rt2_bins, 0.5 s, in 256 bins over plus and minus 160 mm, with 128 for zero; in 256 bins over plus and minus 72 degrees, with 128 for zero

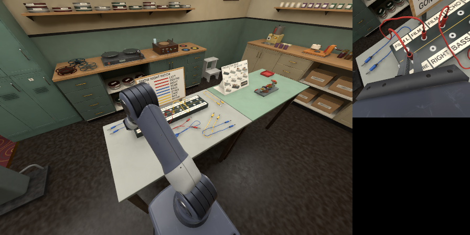R 670 42 109, 66 -24 -71, -35 -94 0, 12. Base. Head -31 45. Camera 11 112 762, 60 -37 -71, -52 -85 0

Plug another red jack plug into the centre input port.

0 128 128 119 128 127 128 255 128 128 128 128 128
